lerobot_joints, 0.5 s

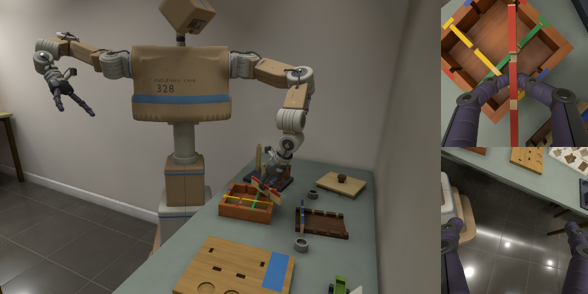R joints 67 132 -66 140 -35 38 137, 228 -368 382, 46 58 -67, 89 -33 32, 126, tips 0 -74 146, 0 74 147. L joints 83 36 -116 72 -71 27 60, 331 317 108, -37 -21 -90, -43 90 -3, 2, tips 0 8 144, 0 -10 146. Torso joints 616. Base. Camera 1258 63 596, -94 8 -33, 8 100 1
{"right_j1.pos": 66.8, "right_j2.pos": 131.5, "right_j3.pos": -66.1, "right_j4.pos": 140.5, "right_j5.pos": -34.7, "right_j6.pos": 37.5, "right_j7.pos": 137.4, "right_grip.pos": 100, "right_thumb_x.pos": 0.0, "right_thumb_y.pos": -74.4, "right_thumb_z.pos": 146.1, "right_index_x.pos": 0.0, "right_index_y.pos": 73.6, "right_index_z.pos": 146.7, "left_j1.pos": 83.4, "left_j2.pos": 36.5, "left_j3.pos": -115.6, "left_j4.pos": 71.9, "left_j5.pos": -70.7, "left_j6.pos": 26.6, "left_j7.pos": 59.9, "left_grip.pos": 1, "left_thumb_x.pos": 0.0, "left_thumb_y.pos": 8.4, "left_thumb_z.pos": 144.5, "left_index_x.pos": 0.0, "left_index_y.pos": -9.9, "left_index_z.pos": 145.5, "t1.pos": 615.6, "forward.pos": 0.0, "left.pos": 0.0, "turn_left.pos": 0.0}

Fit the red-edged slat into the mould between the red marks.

{"right_j1.pos": 66.8, "right_j2.pos": 131.5, "right_j3.pos": -66.1, "right_j4.pos": 140.5, "right_j5.pos": -34.7, "right_j6.pos": 37.6, "right_j7.pos": 137.4, "right_grip.pos": 100, "right_thumb_x.pos": 0.0, "right_thumb_y.pos": -74.4, "right_thumb_z.pos": 146.1, "right_index_x.pos": 0.0, "right_index_y.pos": 73.6, "right_index_z.pos": 146.8, "left_j1.pos": 84.6, "left_j2.pos": 28.1, "left_j3.pos": -117.6, "left_j4.pos": 77.9, "left_j5.pos": -72.4, "left_j6.pos": 22.6, "left_j7.pos": 51.8, "left_grip.pos": 0, "left_thumb_x.pos": 0.0, "left_thumb_y.pos": -16.9, "left_thumb_z.pos": 128.7, "left_index_x.pos": 0.0, "left_index_y.pos": 28.0, "left_index_z.pos": 119.8, "t1.pos": 615.6, "forward.pos": 0.0, "left.pos": 0.0, "turn_left.pos": 0.0}
